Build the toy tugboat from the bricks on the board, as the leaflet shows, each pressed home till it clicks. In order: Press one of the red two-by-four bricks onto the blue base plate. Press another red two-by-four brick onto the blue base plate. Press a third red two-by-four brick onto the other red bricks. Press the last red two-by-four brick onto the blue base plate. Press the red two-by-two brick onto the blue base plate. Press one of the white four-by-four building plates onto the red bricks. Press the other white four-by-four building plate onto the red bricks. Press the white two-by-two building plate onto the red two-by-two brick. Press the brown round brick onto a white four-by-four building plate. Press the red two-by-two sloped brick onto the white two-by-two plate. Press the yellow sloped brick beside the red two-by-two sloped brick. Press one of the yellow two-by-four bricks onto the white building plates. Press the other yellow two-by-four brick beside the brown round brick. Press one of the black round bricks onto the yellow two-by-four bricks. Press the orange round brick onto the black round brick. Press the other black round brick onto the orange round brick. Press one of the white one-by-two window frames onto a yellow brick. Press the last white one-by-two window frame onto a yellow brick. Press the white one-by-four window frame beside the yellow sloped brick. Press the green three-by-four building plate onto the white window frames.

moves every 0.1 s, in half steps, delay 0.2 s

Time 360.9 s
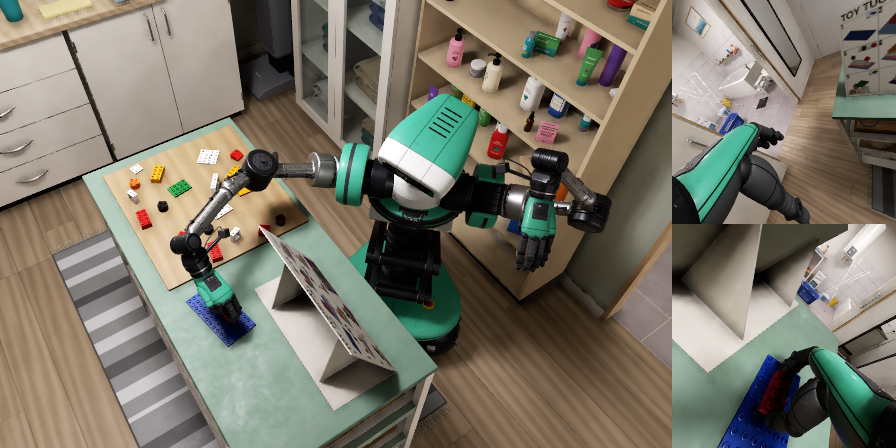C551 R430843452500600500570500428057t515511625i524583625m506583625r490542556l478542551e443804539 L617783462500600500519500598096t515512623i521394624m504394625r487393622l472396602e670797502

R493518498
R493516496
R495514495
hold
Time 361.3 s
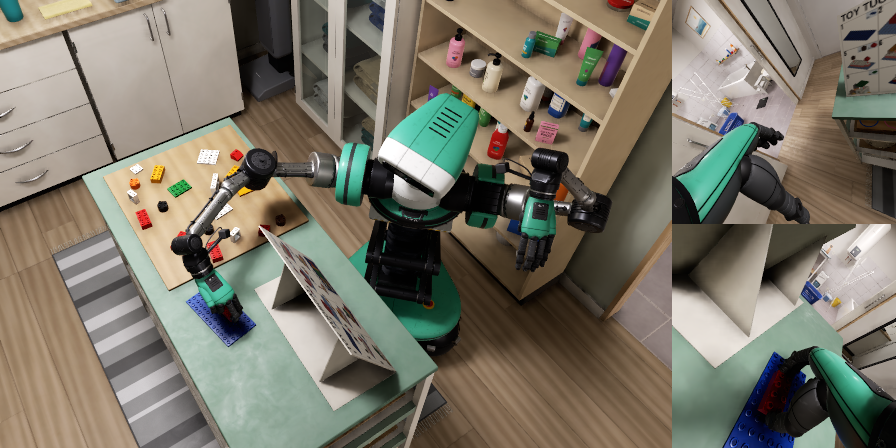C551 R430846454499600501571501429057t515511625i524583625m506583625r490542556l478542551e442805541 L617783462500600500519500598096t515512623i521394624m504394625r487393622l472396602e670797502

R494508493
R494508493502498499500
hold
hold
